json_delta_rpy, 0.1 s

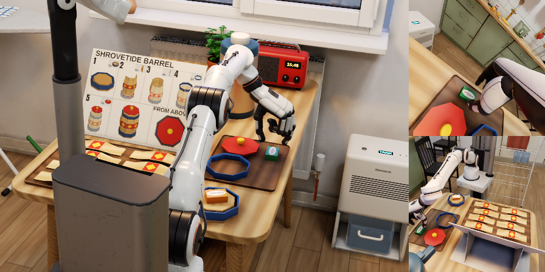R 817 18 825, -3 0 -100, 22 -98 0, 31, tips 21 30 176, 22 103 178, 9 62 106, -14 57 94, -30 55 85. Base. Camera -910 -501 1772, 81 36 -47, 42 -91 4

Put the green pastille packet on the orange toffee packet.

{}
